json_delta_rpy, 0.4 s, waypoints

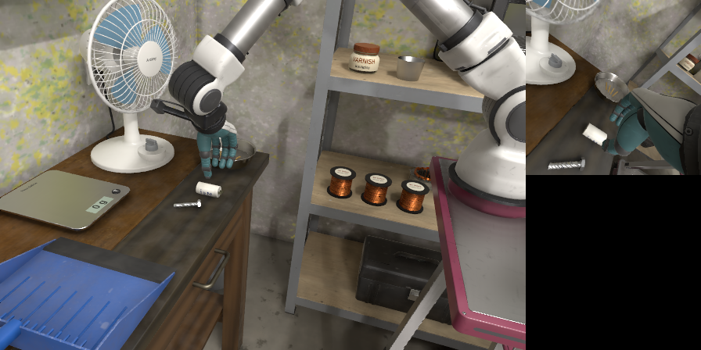R 837 -24 838, 0 0 -100, 1 -100 0, 37, tips 15 21 125, 21 73 125, 4 73 125, -12 73 122. Camera 535 692 1250, 22 -85 -48, -95 -29 7

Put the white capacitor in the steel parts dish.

{"arm": {"position": {"x": 13.1, "y": -5.3, "z": -58.8}, "rotation": {"roll": 0.0, "pitch": 0.1, "yaw": -0.5}, "grip": 0.39, "thumb": {"thumb_x": 0.1, "thumb_y": -0.3, "thumb_z": 0.0}, "index": {"index_x": -0.1, "index_y": -0.3, "index_z": 0.5}, "middle": {"middle_x": 0.0, "middle_y": 0.2, "middle_z": 0.1}, "ring": {"ring_x": 0.0, "ring_y": -0.3, "ring_z": 0.0}}}
